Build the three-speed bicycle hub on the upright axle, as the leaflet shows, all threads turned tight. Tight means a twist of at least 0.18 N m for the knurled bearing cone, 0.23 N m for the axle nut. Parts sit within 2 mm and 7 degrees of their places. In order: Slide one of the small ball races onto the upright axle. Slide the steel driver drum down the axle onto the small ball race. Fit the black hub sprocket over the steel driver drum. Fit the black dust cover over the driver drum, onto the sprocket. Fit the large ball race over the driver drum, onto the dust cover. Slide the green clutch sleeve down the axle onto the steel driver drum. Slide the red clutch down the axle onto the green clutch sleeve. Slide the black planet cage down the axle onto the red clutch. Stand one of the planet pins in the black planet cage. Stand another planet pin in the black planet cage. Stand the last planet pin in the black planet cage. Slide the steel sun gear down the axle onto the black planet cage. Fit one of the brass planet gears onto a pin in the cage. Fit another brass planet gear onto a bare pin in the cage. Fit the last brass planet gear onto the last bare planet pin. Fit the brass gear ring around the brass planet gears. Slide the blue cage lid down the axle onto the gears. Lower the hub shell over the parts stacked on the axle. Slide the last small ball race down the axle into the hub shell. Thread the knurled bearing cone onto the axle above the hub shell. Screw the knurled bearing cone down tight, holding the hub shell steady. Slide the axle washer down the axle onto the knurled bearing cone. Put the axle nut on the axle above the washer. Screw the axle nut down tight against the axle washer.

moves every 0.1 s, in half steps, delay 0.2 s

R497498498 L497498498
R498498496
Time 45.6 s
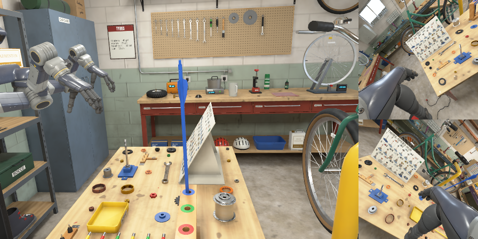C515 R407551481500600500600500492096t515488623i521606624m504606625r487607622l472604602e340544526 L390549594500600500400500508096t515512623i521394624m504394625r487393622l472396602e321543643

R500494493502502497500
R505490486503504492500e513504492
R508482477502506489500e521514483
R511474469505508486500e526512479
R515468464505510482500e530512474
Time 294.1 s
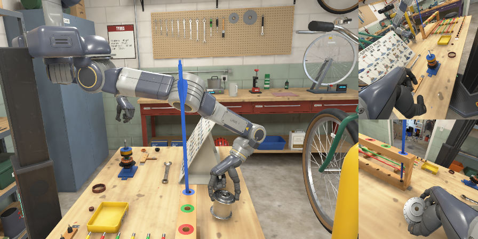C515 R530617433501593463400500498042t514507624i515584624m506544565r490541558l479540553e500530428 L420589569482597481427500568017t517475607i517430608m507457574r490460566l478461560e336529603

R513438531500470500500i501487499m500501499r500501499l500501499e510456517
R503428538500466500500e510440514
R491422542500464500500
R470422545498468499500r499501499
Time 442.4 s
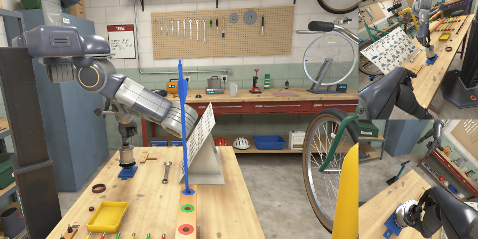C515 R434599518500600500492500600004t517533606i518560608m507544569r490540561l479539555e495553439 L401586589484597480421500561071t515512623i515396624m506456574r490460566l479461560e325504597

Rm500500497r500501497
Rm500500497l500501498
Rm500500497
Rm500501498r499501499
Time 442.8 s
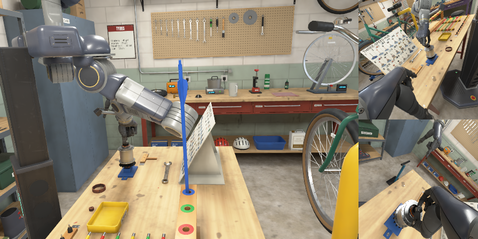C515 R434599518500600500492500600004t518533606i519560608m507544566r490540558l479539553e495553439 L401586589484597480421500561071t515512623i515396624m506456574r490460566l479461560e325504597

hold
Rt500502499r500501499l500501499
Ri500495498l500501500
Rt500501499i500497499
R498500496501498498500t500500499i501500500r500500501l500499501
R499500497501496498500t500498500i500502500
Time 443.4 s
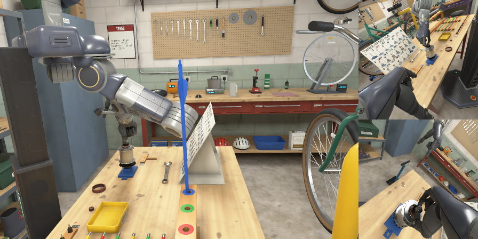C515 R434599518500600500492500600005t518533606i518560608m507545563r490542557l478541551e495553439 L401586589484597480421500561071t515512623i515396624m506456574r490460566l479461560e325504597

R499500497500496500500t500496501i500503500
R499500497500478500500t500496500i499504499
R499502497500450500500t499494500i499507499m500499503r500499502l501500502
R499500497500438500500m500499507l500500503
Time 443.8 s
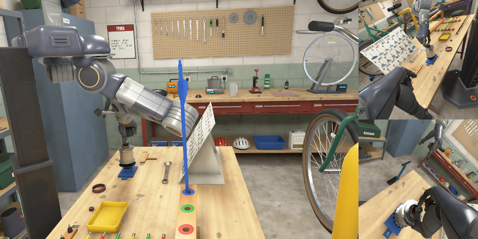C515 R434599518500600500487500599009t518530606i518563608m507545563r490542557l478540552e496553439 L401586589484597480421500561071t515512623i515396624m506456574r490460566l479461560e325504597

R498498499499436502500i499503500m500498508r500499506l500499503
R498498499499436502500m500500506l501498503e528356572
R497498501502442501500m500500504l501498503
R499498502502450501500r500500502e497400568
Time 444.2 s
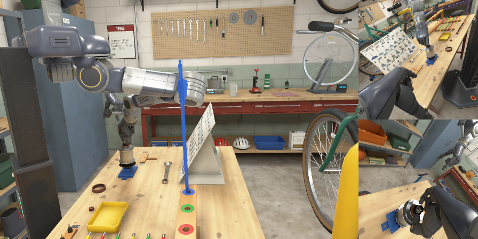C515 R434600518501600499444501583016t517525606i517569607m507543570r490540562l478539555e504530445 L401586589484597480421500561071t515512623i515396624m506456574r490460566l479461560e325504597

R502500501502456501500m500500502r500500502e497468529
R500500500502458501500l500501501e501538496
R497498498502454501500e503576481
R498498496500434500500r500500501l500501501e498584503
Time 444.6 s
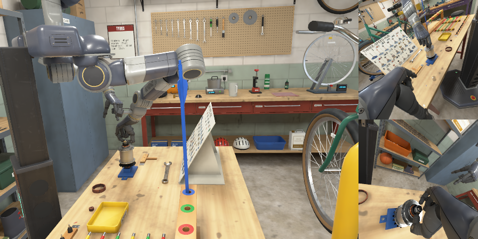C515 R434600519501600500415501553016t517525606i517569607m507544574r490540565l479538558e505514457 L401586589485597479421500561071t515512623i515396624m506456574r490460566l479461560e325504597

R498500496500412500500l500500501
R494500498500402500500l500500501e487536576
R496500499500400500500
R497500498498400499500e474504603
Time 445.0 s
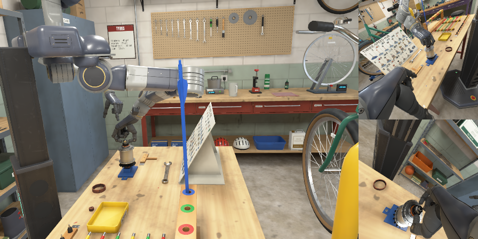C515 R433599518500600500400500505016t517525606i517569607m507544574r490540566l479539559e505526460 L401586588484597480421500561071t515512623i515396624m506456574r490460566l479461560e325504597

R498500496498400499500
R498498496500400500500e460492598
R498500496500402500500
R499500494501402498500e451474587
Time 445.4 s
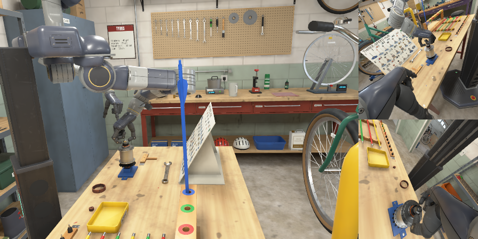C515 R433599518499600500431499427016t517525606i517569607m507544574r490540566l479539559e497528486 L401586589484597480421500561071t515512623i515396624m506456574r490460566l479461560e324504597

R499500494501404498500t500503500i500497500e449466579 L499500497
R499498497501414498500t501505500i501495500
R499500497500428500500e459488547
R501500496500458500500i501495500
